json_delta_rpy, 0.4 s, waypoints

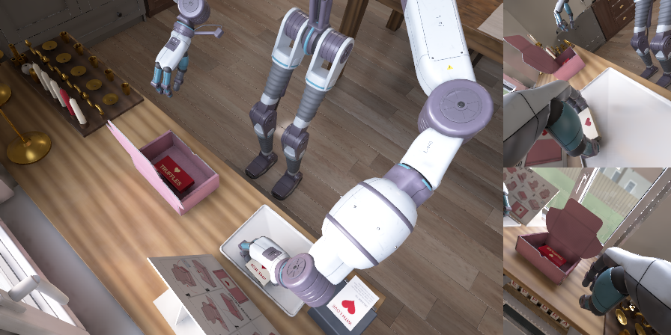R 493 -147 913, 20 3 -98, 97 14 21, 18, tips 22 39 153, 30 78 154, 6 77 154. L 682 429 786, 6 -1 -100, 10 100 0, 72, tips 21 -13 154, 29 -106 155, 6 -106 154. Camera 956 563 1720, -44 -34 -83, -68 73 6

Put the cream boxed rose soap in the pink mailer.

{"right": {"position": {"x": 0.6, "y": 0.2, "z": 0.6}, "thumb": {"thumb_x": 0.1, "thumb_y": -0.3, "thumb_z": 0.1}, "index": {"index_x": 0.0, "index_y": 0.2, "index_z": 0.1}, "middle": {"middle_x": 0.0, "middle_y": 0.3, "middle_z": -0.6}}, "left": {"position": {"x": -0.6, "y": -27.1, "z": 40.4}, "rotation": {"roll": -0.1, "pitch": 0.1, "yaw": 0.1}, "grip": 0.47, "thumb": {"thumb_x": 1.1, "thumb_y": -11.3, "thumb_z": -1.1}, "index": {"index_x": 0.0, "index_y": 8.0, "index_z": 0.0}, "middle": {"middle_x": 0.0, "middle_y": 7.3, "middle_z": -0.3}}}
